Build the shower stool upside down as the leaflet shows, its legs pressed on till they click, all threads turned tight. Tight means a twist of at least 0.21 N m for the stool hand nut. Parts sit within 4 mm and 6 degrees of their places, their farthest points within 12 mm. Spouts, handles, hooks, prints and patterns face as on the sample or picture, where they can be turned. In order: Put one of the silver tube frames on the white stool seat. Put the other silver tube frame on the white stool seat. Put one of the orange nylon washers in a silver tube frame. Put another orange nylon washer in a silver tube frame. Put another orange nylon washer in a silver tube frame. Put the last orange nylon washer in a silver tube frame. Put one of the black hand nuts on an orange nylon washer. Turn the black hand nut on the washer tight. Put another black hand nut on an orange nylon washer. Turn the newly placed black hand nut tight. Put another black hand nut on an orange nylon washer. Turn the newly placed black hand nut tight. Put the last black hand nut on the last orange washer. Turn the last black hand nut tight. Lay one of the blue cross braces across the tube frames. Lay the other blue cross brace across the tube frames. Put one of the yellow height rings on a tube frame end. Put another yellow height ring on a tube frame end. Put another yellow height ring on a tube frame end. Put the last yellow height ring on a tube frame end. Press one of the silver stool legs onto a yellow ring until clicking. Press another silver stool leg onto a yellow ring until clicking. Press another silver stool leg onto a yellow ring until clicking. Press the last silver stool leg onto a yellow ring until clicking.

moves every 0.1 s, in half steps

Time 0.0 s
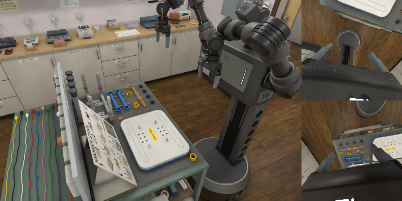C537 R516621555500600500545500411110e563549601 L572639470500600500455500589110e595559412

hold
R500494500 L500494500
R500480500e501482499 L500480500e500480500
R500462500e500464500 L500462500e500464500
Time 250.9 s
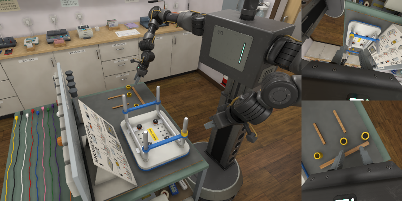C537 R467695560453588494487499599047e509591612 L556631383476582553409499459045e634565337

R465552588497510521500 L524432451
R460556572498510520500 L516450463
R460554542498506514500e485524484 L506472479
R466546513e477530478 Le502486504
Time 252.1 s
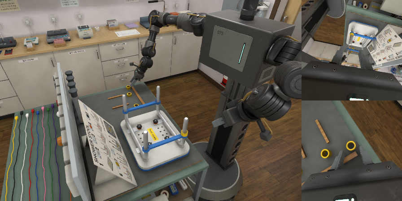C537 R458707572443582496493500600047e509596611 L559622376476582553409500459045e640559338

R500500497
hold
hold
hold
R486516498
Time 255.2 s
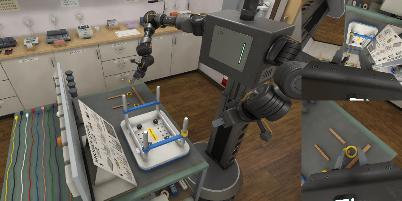C537 R462691554444582511521501598032e498597601 L559622376476582553409500459045e640559338

R525454450503522500500e412494377
R524460451501520499500e414468363
R521464457503518500500e418438347
R522456455503520500500e427408323
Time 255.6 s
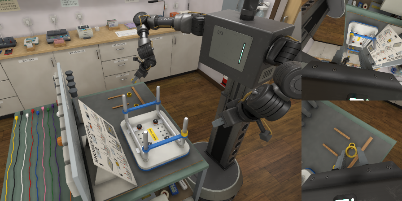C537 R467683544446583518533501594032e482591576 L559622376477582553409500459045e640560338

R529446445503526500500e444398290
R537436434503532500500e471394282
R544432423503534500500e501394285
R548430419503536500500e526396311
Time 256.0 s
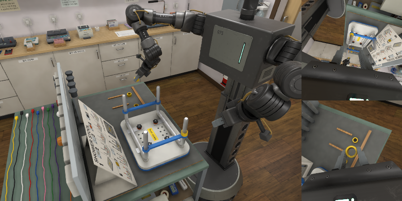C537 R474672532450582528550501587032e475571537 L559622376477582553409500459045e640559338

R551430419503536500500e544400339
R554434419501534499500e553412369
R555438420500534500500
R557440419500534500500
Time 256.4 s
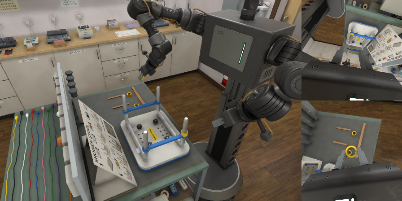C537 R484658516458582539568500573032e485554510 L559622376476582553409500459045e640559338

R561444417501534499500
R566448414500534497500e568438424
R573460415499534499500e574446421
R578474419500532500500e564470426
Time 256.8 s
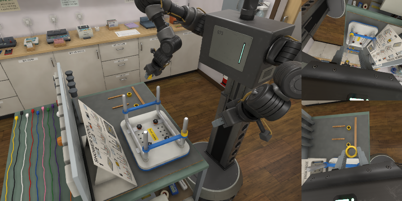C537 R496648499468582547583500556032e497542495 L559622376477582553409500459045e640559338

R573498431501530499500e544504435
R558522447500524497500
R532538472499516499500
R511540491
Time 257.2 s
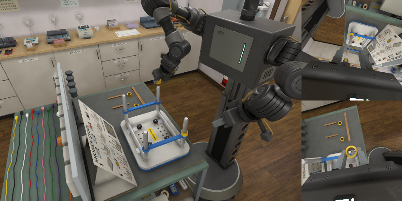C537 R508651488476582552591500542032e503545484 L559622376476582553409500459045e640560338

R501528501500502500500
R501512501
hold
R501500499
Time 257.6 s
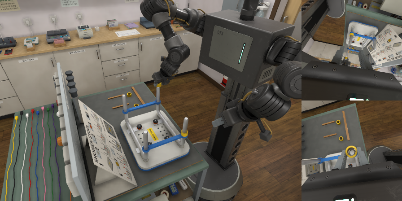C537 R508654488477582553591500541032e502549483 L559622376476582553409500459045e640560338

hold
hold
R499500501
hold
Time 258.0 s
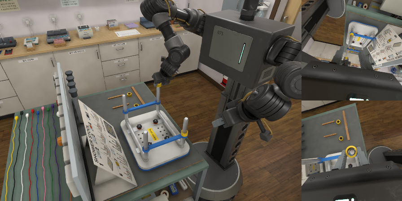C537 R508654488477582553591500541032e502549483 L559622376476582553409500459045e640560338

hold
R499508501
R499518501
R499526501
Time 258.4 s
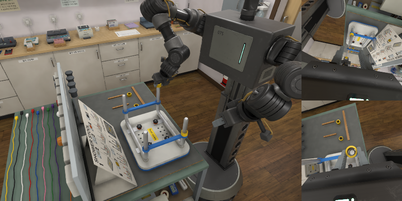C537 R508656488477582553591500541032e502550482 L559622376476582553409500459045e640560338

R500532500
R500548500
R501564501
R500576500e495566476
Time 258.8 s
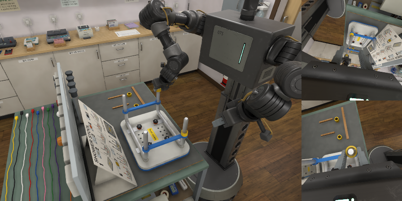C537 R508665488477582553591500541032e500559480 L559622376476582553409500459045e640560338

R501580499e498568476
R501574499
R500560500
R500542500
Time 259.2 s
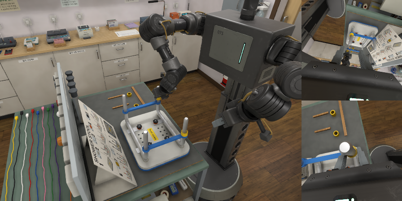C537 R508679488477582553591499541032e500572476 L559622376476582553409500459045e640559338

R501526501
R501512501
R500504500
hold
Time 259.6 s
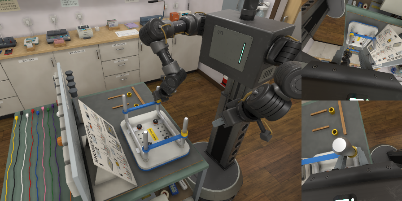C537 R508683488477582553591500541032e500575475 L559622376476582553409500459045e640559338

hold
hold
R500502500499500499513
hold
hold
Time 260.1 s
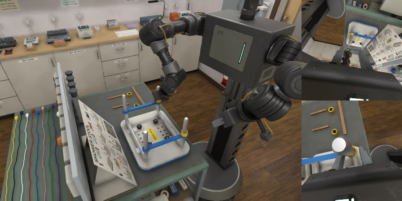C537 R508683488477582552591500541045e500575475 L559622376476582553409500459045e640559338

hold
R504486493
R511466480
R516440465500498500500
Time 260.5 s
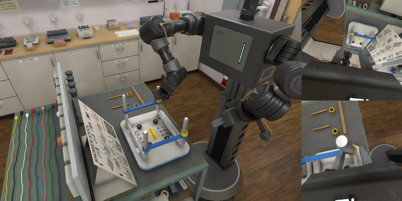C537 R509679486477582552591500541045e500573475 L559622376476582553409500459045e640559338

R517418458501494501500e533428485
R510400463500490500500e534410496
R498392485500488500500e523400516
R481400515500488500500
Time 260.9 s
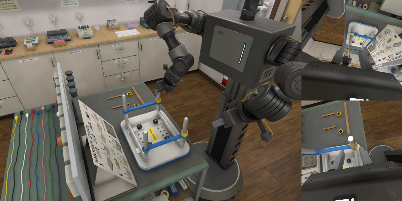C537 R510659480473582550588500547045e506556475 L559622376476582553409500459045e640559338

R463422545500488500500
R449462567501488499500
R439504580501486499500
R436540583500486500500
